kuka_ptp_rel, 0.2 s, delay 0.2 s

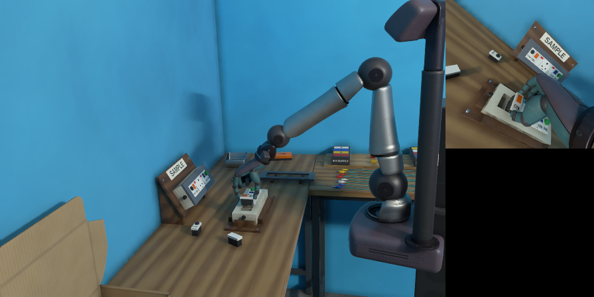R joints -2 8 14 115 -7 20 7, 498 132 892, 0 1 -100, 97 24 0, 25, tips 14 20 124, 15 74 125, 6 45 63, -10 42 56, -22 42 51. Torso joints 528. Base. Camera -152 1365 1465, 49 -83 -28, -87 -49 -7

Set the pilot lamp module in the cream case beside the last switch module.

PTP_REL {A1 -0.98, A2 0.44, A3 -0.84, A4 0.33, A5 -1.42, A6 -0.70, A7 1.88}
GRIP(9.8)
